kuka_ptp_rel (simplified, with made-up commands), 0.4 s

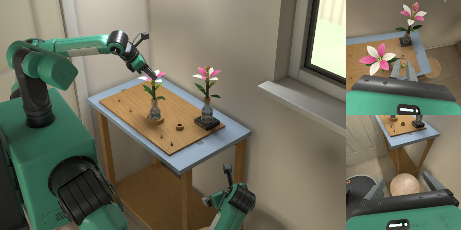R joints 17 31 -11 113 -104 82 -54, 545 -173 93, 22 76 -62, 97 -16 16, 110. L joints 88 76 -76 120 -105 68 33, 588 367 283, 60 -14 -79, -22 -97 0, 18. Torso joints 591. Base. Camera -153 -1129 1209, 40 73 -56, 86 -50 -3

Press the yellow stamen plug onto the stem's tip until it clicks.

L: PTP_REL {A1 -1.00, A2 4.52, A3 1.45, A4 -4.64, A5 9.53, A6 -3.21, A7 -16.88}
L: GRIP(0.0)
